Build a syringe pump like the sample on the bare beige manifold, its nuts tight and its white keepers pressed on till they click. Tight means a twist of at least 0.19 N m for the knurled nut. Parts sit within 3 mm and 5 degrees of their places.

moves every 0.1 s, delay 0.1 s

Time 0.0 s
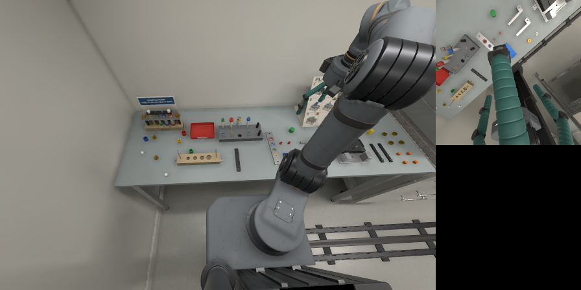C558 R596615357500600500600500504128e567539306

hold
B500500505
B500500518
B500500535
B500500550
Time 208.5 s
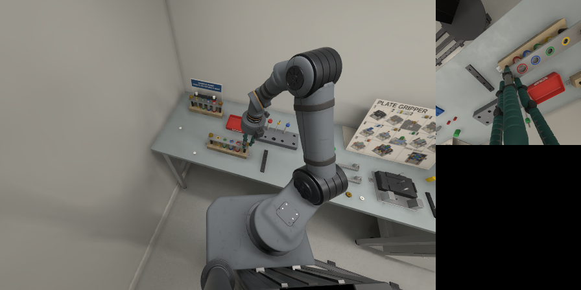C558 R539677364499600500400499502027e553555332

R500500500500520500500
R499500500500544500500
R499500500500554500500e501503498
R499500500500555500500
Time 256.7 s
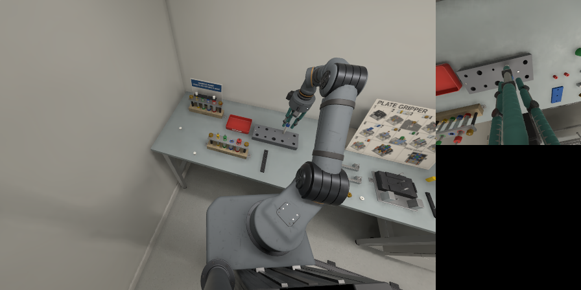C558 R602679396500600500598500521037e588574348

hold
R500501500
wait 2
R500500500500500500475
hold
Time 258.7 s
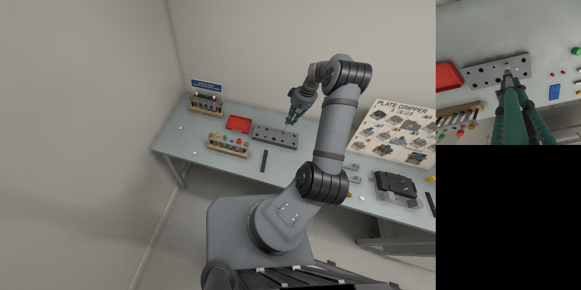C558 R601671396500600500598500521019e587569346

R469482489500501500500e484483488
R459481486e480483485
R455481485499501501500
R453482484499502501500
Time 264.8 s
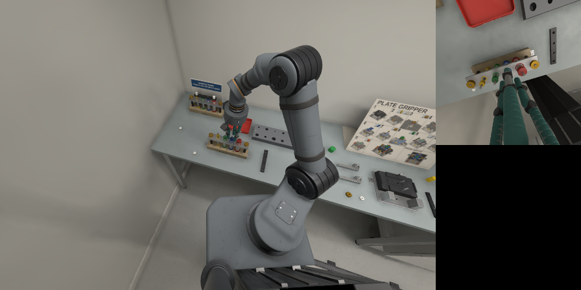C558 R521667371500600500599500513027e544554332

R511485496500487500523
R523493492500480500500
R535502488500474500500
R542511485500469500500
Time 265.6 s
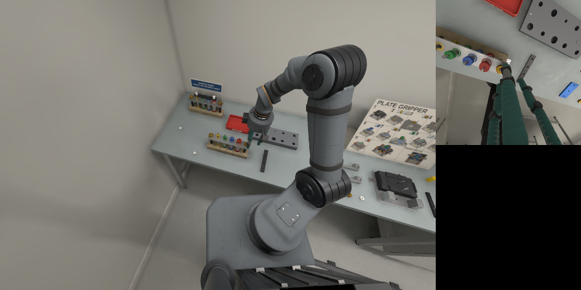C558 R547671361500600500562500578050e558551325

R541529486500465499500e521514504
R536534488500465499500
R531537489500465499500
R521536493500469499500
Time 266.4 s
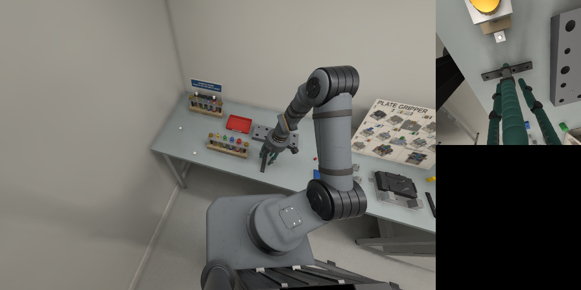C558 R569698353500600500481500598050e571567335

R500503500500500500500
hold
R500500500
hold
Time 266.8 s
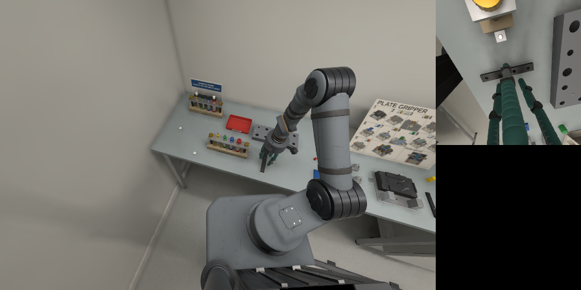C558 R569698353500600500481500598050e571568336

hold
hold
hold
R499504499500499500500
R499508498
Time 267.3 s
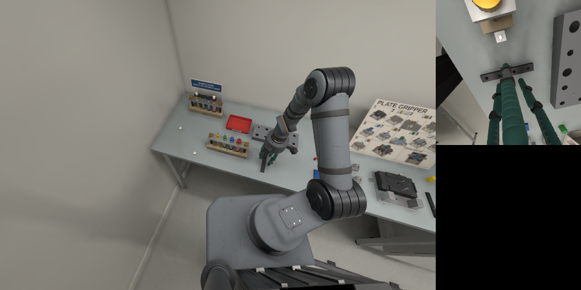C558 R569699353500600500480500598051e570568336

R499509499
R500508499501500500500
R500505500
R500503499
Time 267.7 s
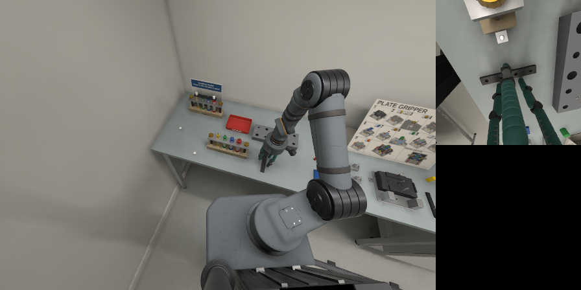C558 R569702352500600500480500598050e570571338

hold
hold
R500500500500500500475
hold
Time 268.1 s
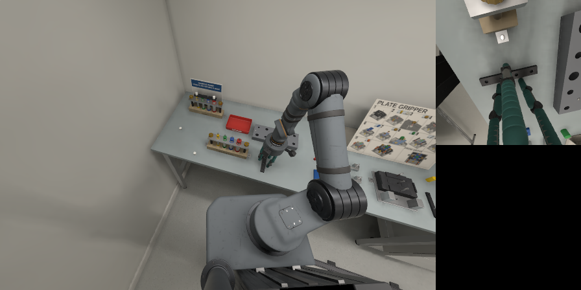C558 R569703352500600501480499598050e570571338

hold
hold
hold
hold
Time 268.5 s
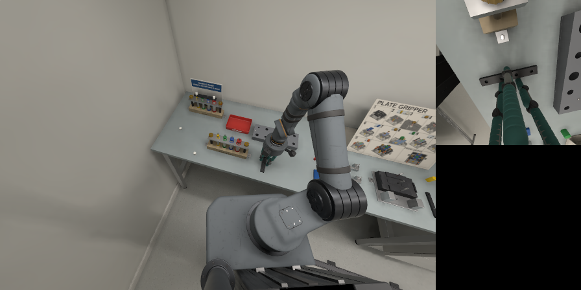C558 R569703352500600501480499598033e570571338

hold
hold
R500500500500500500490
hold
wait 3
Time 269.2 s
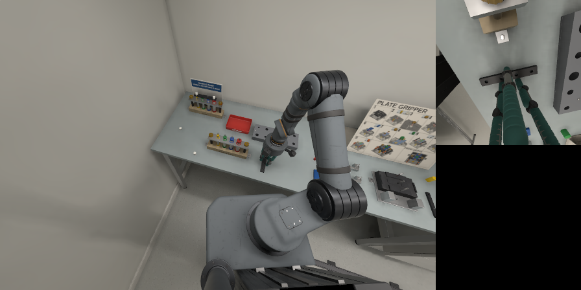C558 R569703352500600501480499598033e570571338

hold
hold
R500493500500502500500
R500484501500506500500
R496474501500513500500
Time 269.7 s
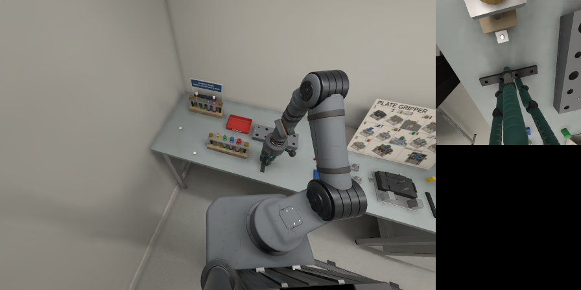C558 R569701352500600501482499598033e570568336

R492465502499520500500
R483459505499525500500e492472478
R474457508499529500500e488473476
R467459510499531500500
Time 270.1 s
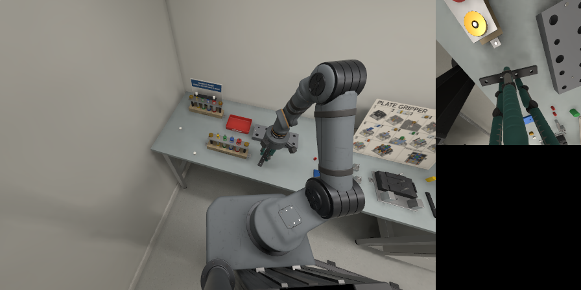C558 R563685354500600501514499599033e567556327

R461463512499531501500
R457468514499531501500
R455471515499531500500
R454473515500531500500
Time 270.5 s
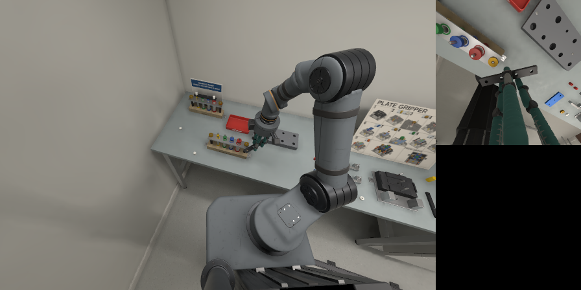C558 R549670359500600500553500585033e561551323

R452475516500532501500
R453477515500531501500
R455479515500529500500
R461487513500524500500
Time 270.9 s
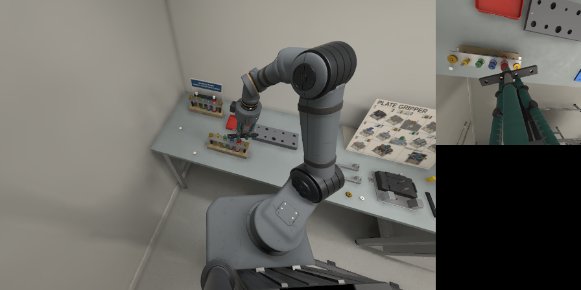C558 R527658367500600500589500546032e548549326

R470497510500518501500
R483504505500511501500
R494508502500506500500
R499506501501503500500
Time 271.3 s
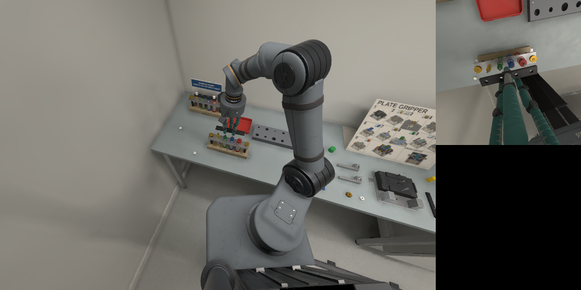C558 R516656370500600499597500524032e543551329

R499503500
R500501500
R500501500
hold
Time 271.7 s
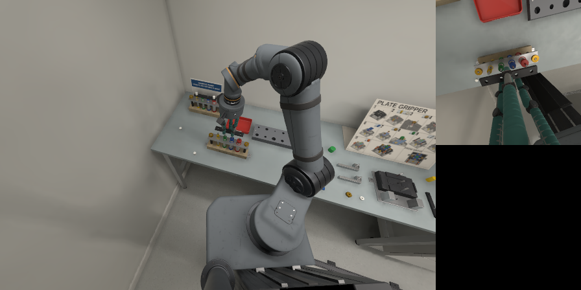C558 R516658370500600500598500521032e542551329

hold
hold
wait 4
R500505500
R500509500500499501500
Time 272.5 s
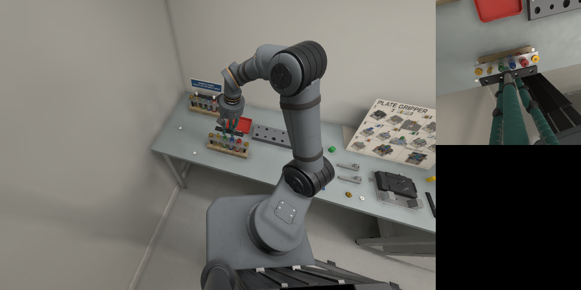C558 R516659371500600500598500521032e542551329

R501512500
R501512500
R500510500
R500506500
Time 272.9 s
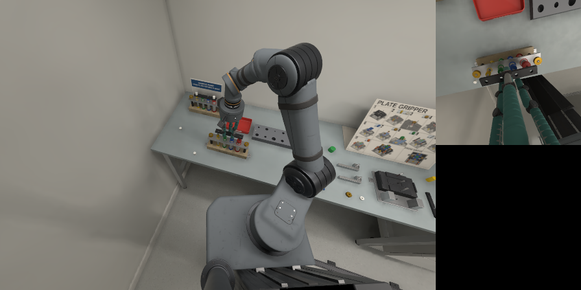C558 R516664370499600500597501522032e541554332

R500505500
R500504500
R500503500
R500503500
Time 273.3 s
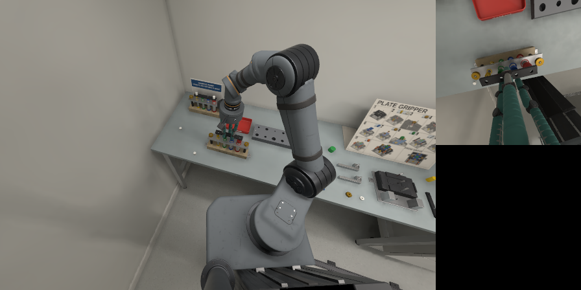C558 R516666370499600500597501522032e541554332

R500503500
R500503500
R500502500
hold
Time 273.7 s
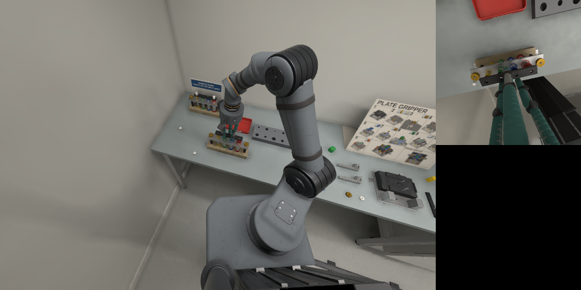C558 R516667370499600500597501522032e540555333

hold
R500505500
R500509500
R500508500
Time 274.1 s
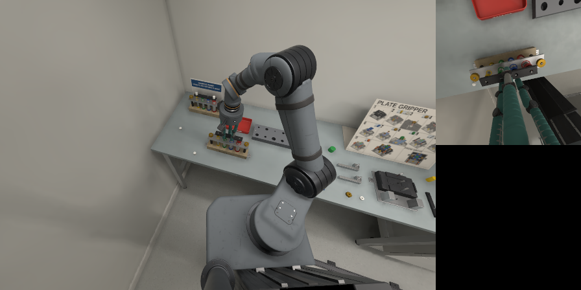C558 R516669370499600500597501522032e540556334

R500504500500500500515
R500502500500500500508
hold
hold
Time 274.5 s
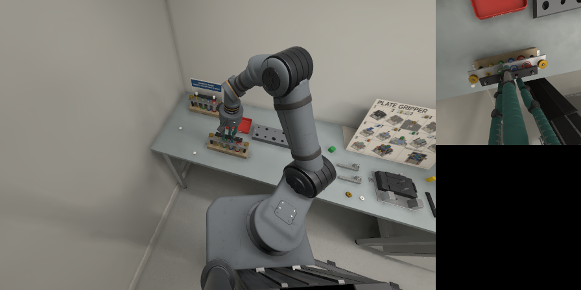C558 R516671370500600500597500522043e539556334

hold
hold
hold
hold
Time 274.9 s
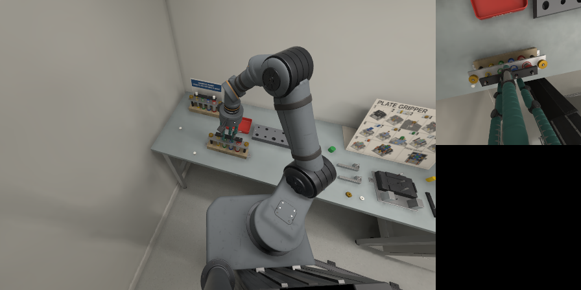C558 R516671370499600500597501522041e539556334

hold
R500491500
R500483500
R498480500
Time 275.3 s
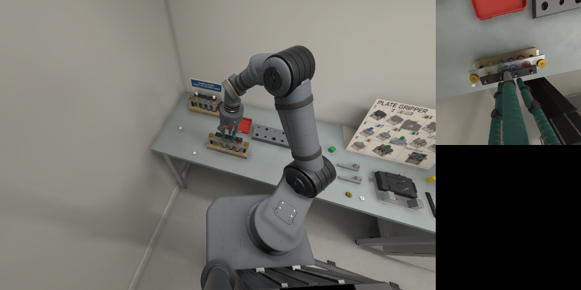C558 R516667370499600500598501522041e541555333

R494483499500500500491
R483488498
R471494497
R459503495e475509503
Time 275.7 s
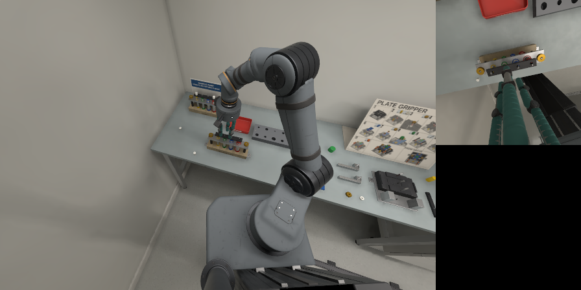C558 R508661370499600500598501522032e537553331

R452512494
R450518493
R451521494
R454526495
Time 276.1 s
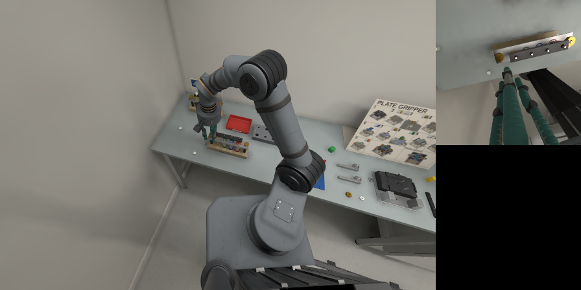C558 R487669367500600499598500522032e522560334

R458531495
R464537496
R472542497501501501500
R482541498
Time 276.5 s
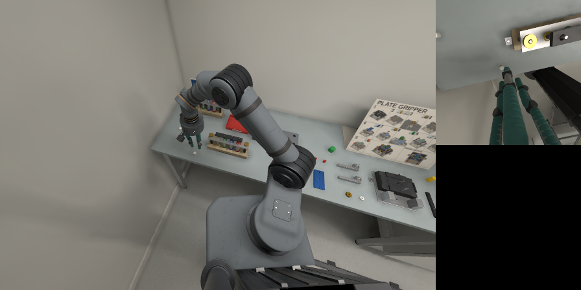C558 R473682366500600499598500522032e509568337

R491536499
R497524501
R501515501
R501507500
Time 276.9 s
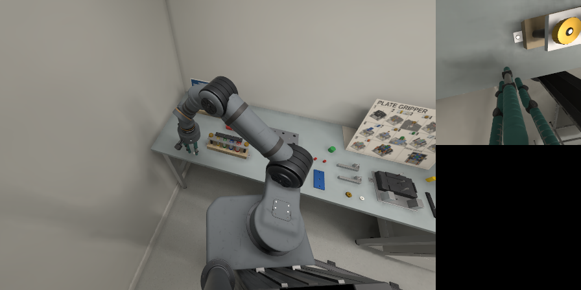C558 R469696365500600500598500521032e501580340

R500503500500500500500
hold
hold
hold
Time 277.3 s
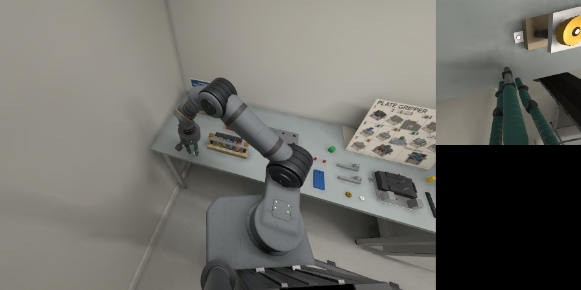C558 R469697365500600500598500521032e501580340

hold
hold
R500506501
R501511502
R500513501e500510501
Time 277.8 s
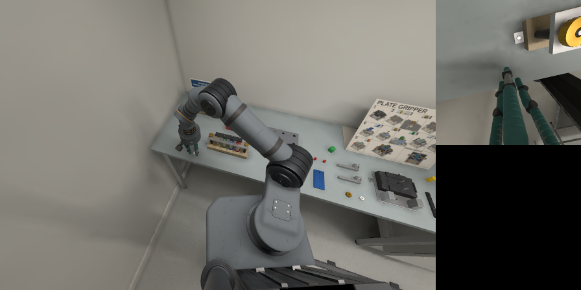C558 R469699366500600500598500521032e500582341

R500511501e500510501
R500507500
R499503500
hold
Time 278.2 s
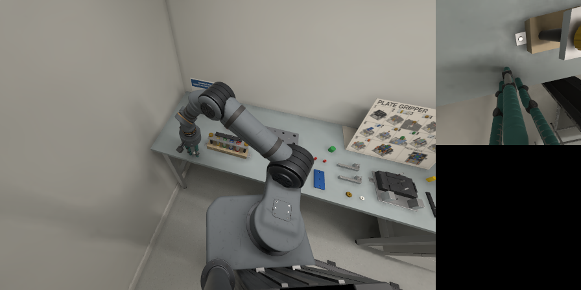C558 R469702366500600500598500521032e500585341

hold
R501500500500500500477
hold
hold
hold
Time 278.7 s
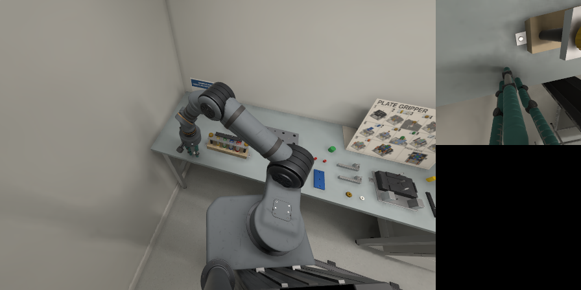C558 R469702366500600500598500521024e500585341

hold
hold
hold
hold
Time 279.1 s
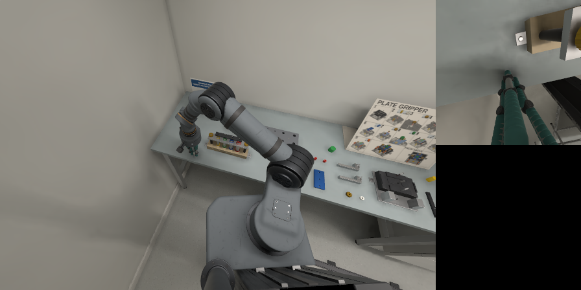C558 R469702366500600500598500521015e500585341

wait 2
R500494500
R500487500
R502479501
R506471502
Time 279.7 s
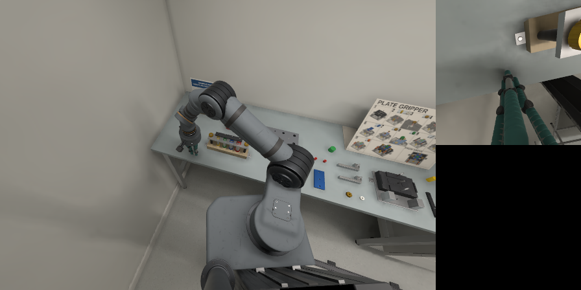C558 R469700366500600500598500521015e501583341

R513464503
R520460506
R526461508
R531464510
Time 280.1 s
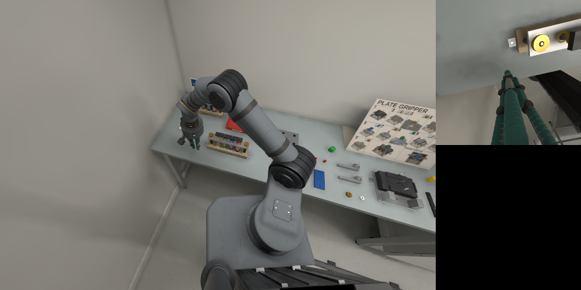C558 R475682368499600501598501521015e512568338

R535467512
R537470512
R537473512
R535476512
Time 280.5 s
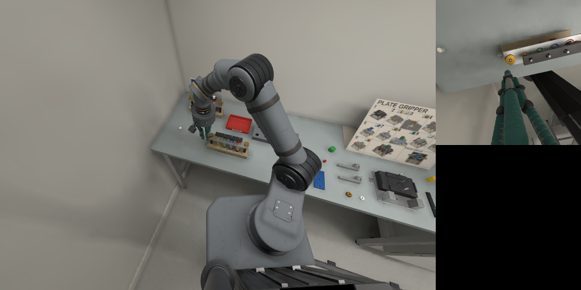C558 R491668372499600500598501521015e525559336

R528483509
R521491506
R512499504
R505504502
